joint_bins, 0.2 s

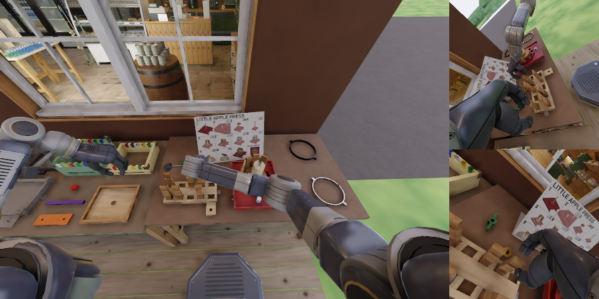R joints -11 50 -69 64 11 -76 72, 516 120 162, -1 0 -100, 100 2 -1, 33, tips 14 23 124, 24 71 125, 6 71 125, -10 40 66, -21 39 59. L joints 81 72 -72 82 105 -95 -74, 412 388 332, 0 0 -100, -26 97 1, 21, tips 15 -28 124, 24 -65 125, 6 -65 125, -10 -41 66, -21 -39 59. Torso joints 723. Base. Camera 112 2 800, 65 -2 -76, -2 -100 0

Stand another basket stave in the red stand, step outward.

126 129 129 126 128 127 130 87 128 128 128 128 128 128 128 128 128 128 128 128 128 128 128 128 128 128 128 128 128 128 58 128 128 128 128 128 128 128 128 128 128 128 128 128 128 128 128 128 128 128
